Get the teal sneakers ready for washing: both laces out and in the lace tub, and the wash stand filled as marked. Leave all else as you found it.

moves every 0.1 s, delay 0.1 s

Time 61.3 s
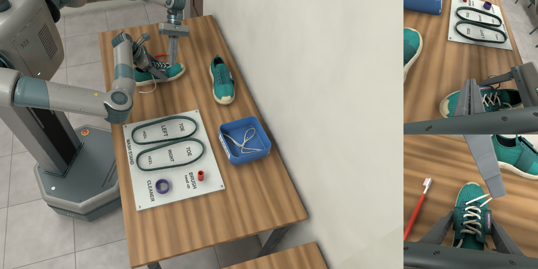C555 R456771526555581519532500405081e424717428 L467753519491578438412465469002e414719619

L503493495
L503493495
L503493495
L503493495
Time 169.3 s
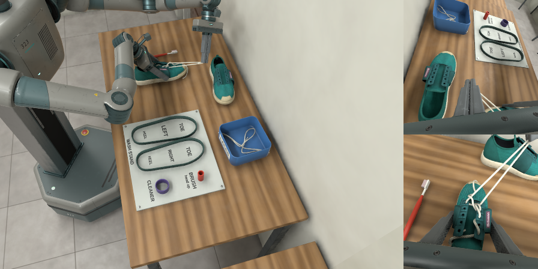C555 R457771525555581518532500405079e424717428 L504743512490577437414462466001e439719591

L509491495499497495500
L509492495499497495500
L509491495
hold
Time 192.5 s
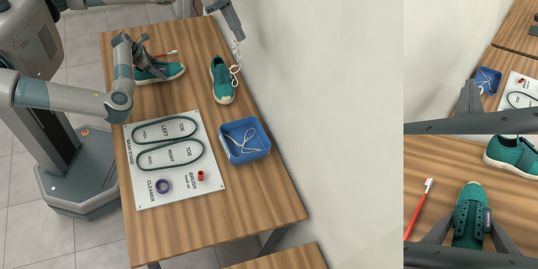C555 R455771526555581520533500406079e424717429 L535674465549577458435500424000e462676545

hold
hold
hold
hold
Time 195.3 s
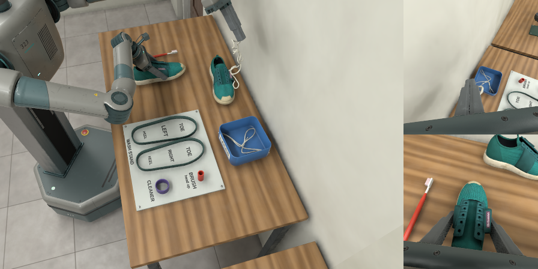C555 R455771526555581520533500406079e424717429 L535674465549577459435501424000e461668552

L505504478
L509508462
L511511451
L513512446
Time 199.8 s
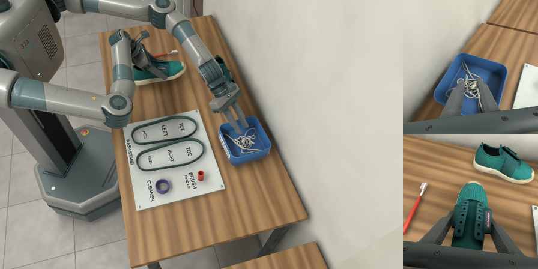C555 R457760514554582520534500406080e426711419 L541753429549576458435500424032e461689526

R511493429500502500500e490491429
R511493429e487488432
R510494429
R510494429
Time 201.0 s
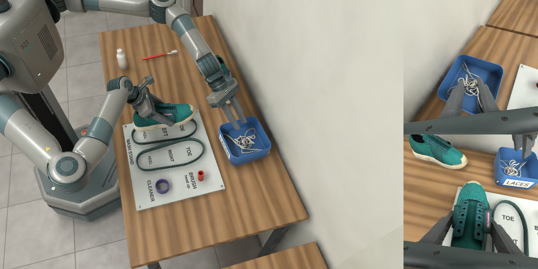C555 R469754444555582518530500405080e404700355 L539748430548577458435500424032e462686530

R511494430e458488458
R510501436e462492466
R508509446499501499500e467498473
R505520463499501499500
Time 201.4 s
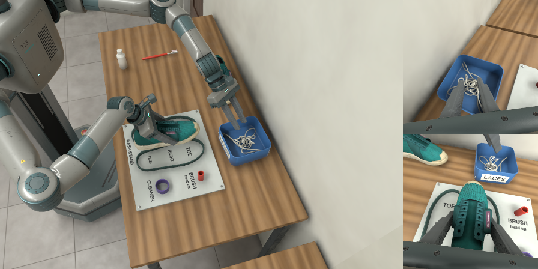C555 R472754422555582517529501404080e390696340 L539748430548577458435500424032e462686530

R502527479
R501523491
hold
hold
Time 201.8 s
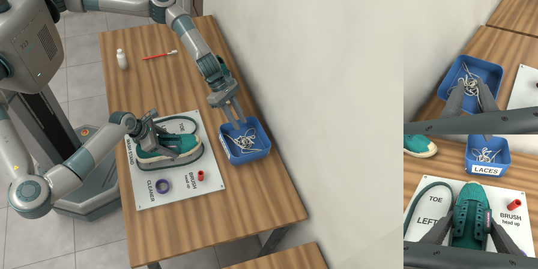C555 R474762414556581516528500404080e384699336 L539748430548577458435500424032e462686530

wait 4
R499498502 L499498502
hold
R499498502
hold
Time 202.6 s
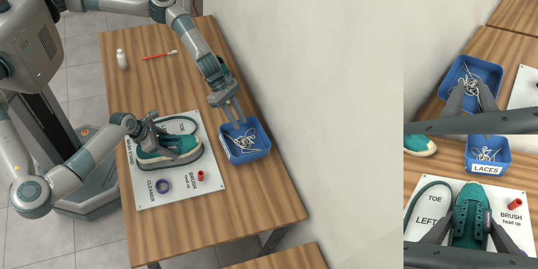C555 R474762414556581516528500404080e384700336 L539748430548577458435500424032e462685530

hold
R500503501
R501507500501499500500
R501511500
R500512499
R499512500
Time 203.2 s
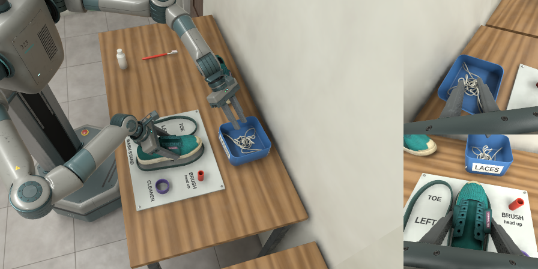C555 R474764414556581517528501404080e383701337 L539748430548577458435500424032e462685531

R499512501500500500523
R499509501
hold
hold
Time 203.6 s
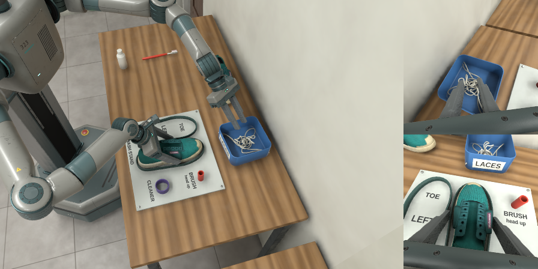C555 R474769414556581518529501404103e383704337 L539748430548577458435500424032e462685531

hold
hold
R497484500 L496500516500503499540
R494468499e501481496 L494501531500506499540
R492449498e499471492 L492502550499510499540
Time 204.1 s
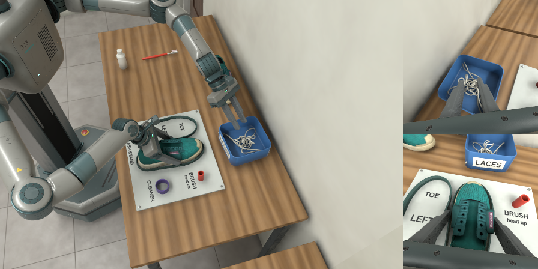C555 R474769414556581518529501404103e383704337 L539748430548577458434500425037e462685531

R491440497500501499500e498465491 L490501560499512500540
R495434494500503498500 L489502567499514500540
R500432490500505497500 L488502568499514500523
R504431486500506496500 L488503568499514500500
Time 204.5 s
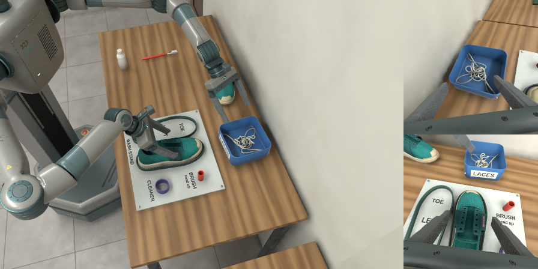C555 R472751412557581517528501404103e382694334 L537749448544576452426500433114e461686552

R507432485500507496500e500467497 L488503567499514500500
R508432484500507495500e499468497 L488503568499514500500
R509431484500508495500e501467498 L488503568499515500500
R509432483501508495500e500469500 L488503568499515500500
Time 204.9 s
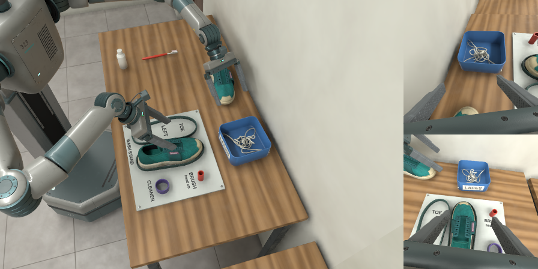C555 R474729408562578513521500402103e381683332 L533750470536575445416500446128e456689573

R510431483501508495500e501470501 L489502567500515500500
R509432483501508495500e501470502 L488502568500514500500
R509433484500508495500e502471503 L488502568500514500500
R507440485500507495500e502474504 L488503568499514500500
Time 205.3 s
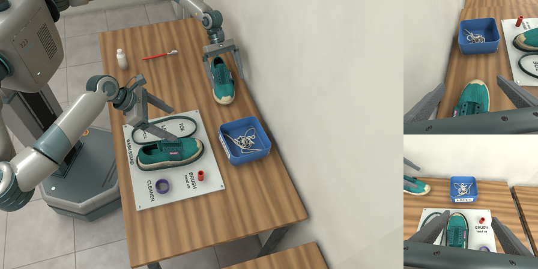C555 R477707402567574508512500401103e380673331 L530751492526575439408500460128e448691589

R506450488500506496500e502478504 L489502566499514499500
R503468492 L489502559499513499500
R501483496 L491501548500511499500
L493501531500507500500
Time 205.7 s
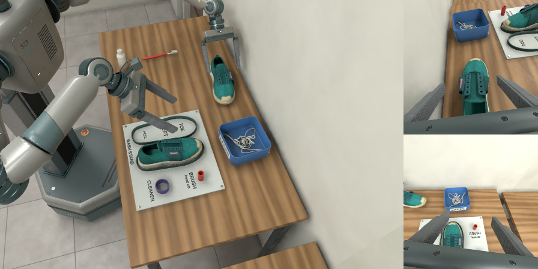C555 R480690398570571503505500400103e380664332 L526753514517574435403500474128e441694600

hold
L498500505
hold
hold
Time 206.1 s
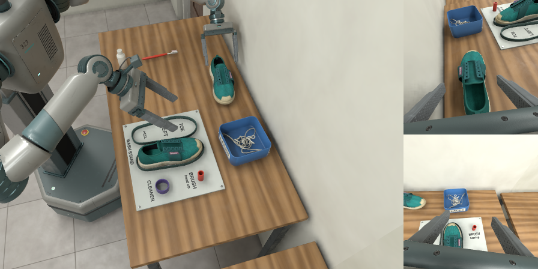C555 R480688398570571503504500400103e380664333 L525753522513574434402500480128e439695603

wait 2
R499499499 L499498498
R498499498
hold
L498499499
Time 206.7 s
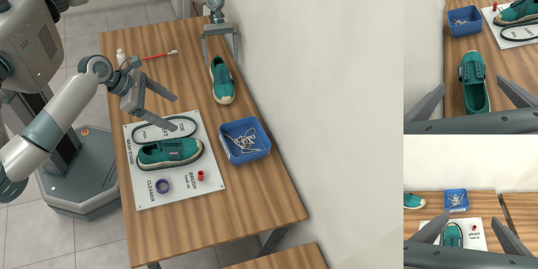C555 R480688398570571503504500400103e380664333 L525753522513574434402500480128e439695603

hold
hold
L499499500
L499501499
L500511492500501500500
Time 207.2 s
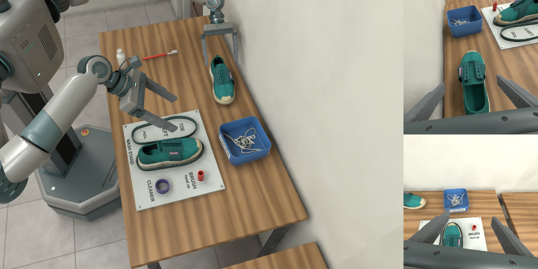C555 R480688397570571503504500400103e380664332 L525753521513574434402500480128e439695603

L500524485500502500500
L501535479500503499500
L501539477
L501536479500502499500
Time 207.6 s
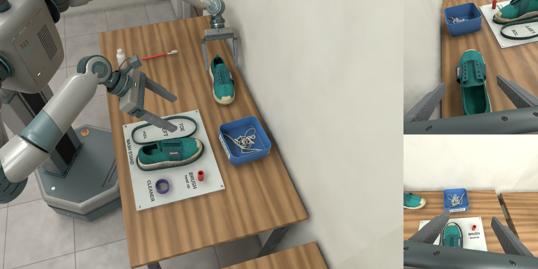C555 R480688397570571503504500400103e380664332 L525759518512574434402500482128e441698600

L500528483
L498517490
L497507495
L496501499501500500500
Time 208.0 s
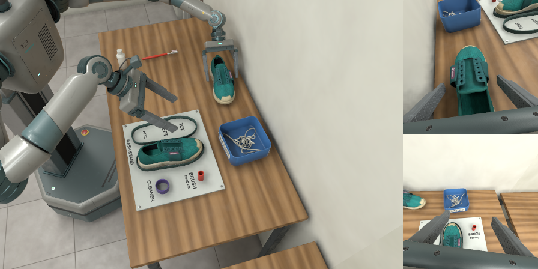C555 R480689397570571503504500400103e380664332 L526770512511574433401500484128e443704594

L497499500
hold
L499499500500500500495
hold
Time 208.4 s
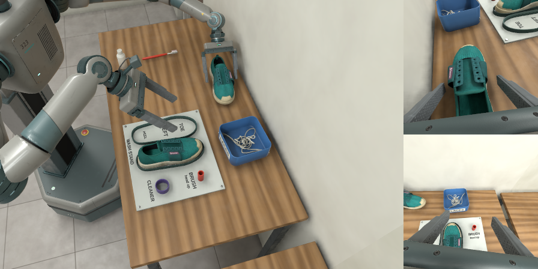C555 R480688397570571503504500400103e380664332 L525770512511574434401500484128e443704594

hold
L499499500500500500495
hold
L499499500500500500495
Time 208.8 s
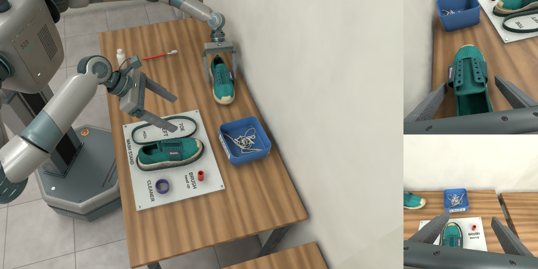C555 R480688397570571503504500400103e380664332 L525770512511574434401500484118e443704594

hold
L498498499500500500495
hold
L499498500500500500495
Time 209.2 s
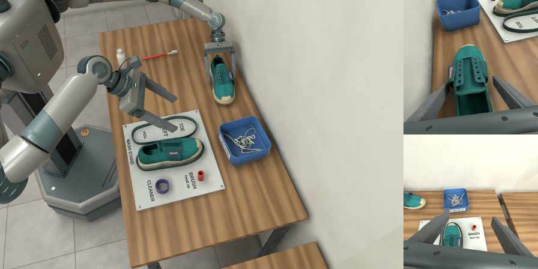C555 R480688397570571503504500400103e380664332 L525771511511574434401500484108e443704594

hold
L499499500500500500495
hold
L498499500500500500495
